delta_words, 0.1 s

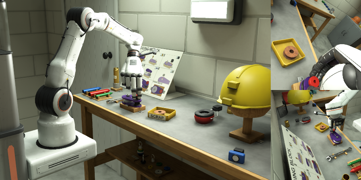R 6 449 1559, 1 100 0, -7 0 -100, 21, tips 21 45 176, 33 88 178, 9 87 178, -15 61 79, -32 60 72. Base. Camera 533, 0 26 96, 100 1 0

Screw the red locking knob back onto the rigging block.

R right 1 down 1 cw 25 tipleft 1 close 15t502517495i500493498m500492497r500500500l501499500 B500500500
